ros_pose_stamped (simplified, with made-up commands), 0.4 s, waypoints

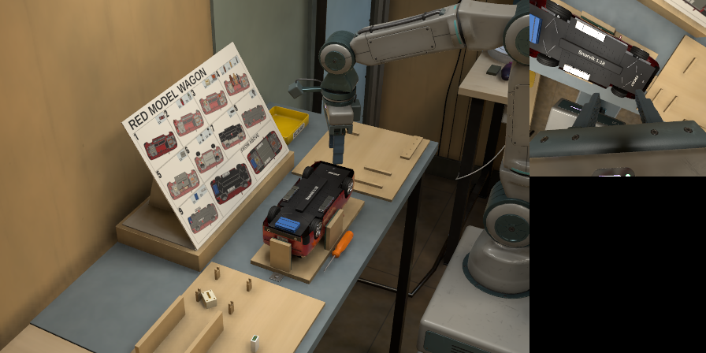R 434 52 184, 0 0 -100, 52 -85 0, 53. Camera -48 1219 983, 40 -72 -57, -88 -48 -2
pose: {position: {x: 0.4335, y: 0.0520, z: 0.1842}, orientation: {x: 0.963, y: 0.270, z: -0.001, w: 0.002}}
gripper: {position: 0.0528}

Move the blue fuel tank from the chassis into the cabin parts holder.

pose: {position: {x: 0.4483, y: 0.1764, z: 0.1532}, orientation: {x: 0.809, y: 0.587, z: 0.003, w: 0.001}}
